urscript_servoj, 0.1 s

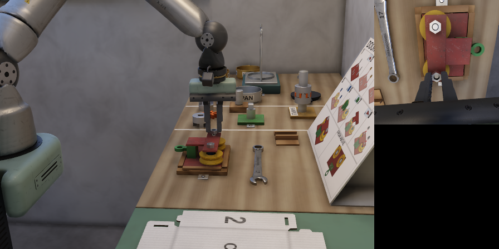R joints 21 48 -53 109 51 50 76, 283 -429 76, 0 0 -100, -6 100 0, 16. Torso joints 525. Camera -811 -531 459, 94 14 -32, 14 -99 -4
servoj([0.3732, 0.8398, -0.9203, 1.8976, 0.8880, 0.8758, 1.3230])
rq_move(218)
set_torso([0.525])

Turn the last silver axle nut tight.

servoj([0.3131, 0.9052, -1.0201, 1.9030, 0.9854, 0.9382, 1.7700])
rq_move(255)
